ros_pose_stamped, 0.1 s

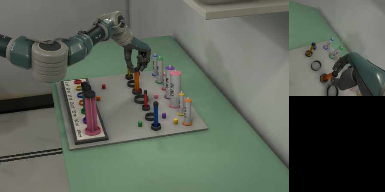R 614 57 106, 0 0 -100, 80 60 1, 18, tips 15 30 124, 24 62 126, 7 64 125, -10 40 66, -22 38 60. Camera 590 -1510 805, 3 89 -46, 100 -4 -2
pose: {position: {x: 0.6142, y: 0.0567, z: 0.1063}, orientation: {x: 0.447, y: 0.894, z: 0.002, w: 0.002}}
gripper: {position: 0.0182}
thumb: {thumb_x: 0.0150, thumb_y: 0.0298, thumb_z: 0.1243}
index: {index_x: 0.0236, index_y: 0.0623, index_z: 0.1257}
middle: {middle_x: 0.0066, middle_y: 0.0638, middle_z: 0.1253}
ring: {ring_x: -0.0100, ring_y: 0.0402, ring_z: 0.0658}
little: {little_x: -0.0217, little_y: 0.0385, little_z: 0.0598}

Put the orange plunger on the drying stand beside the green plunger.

gripper: {position: 0.0097}
thumb: {thumb_x: 0.0150, thumb_y: 0.0338, thumb_z: 0.1243}
index: {index_x: 0.0236, index_y: 0.0563, index_z: 0.1258}
middle: {middle_x: 0.0066, middle_y: 0.0588, middle_z: 0.1253}
ring: {ring_x: -0.0101, ring_y: 0.0404, ring_z: 0.0652}
little: {little_x: -0.0215, little_y: 0.0384, little_z: 0.0599}
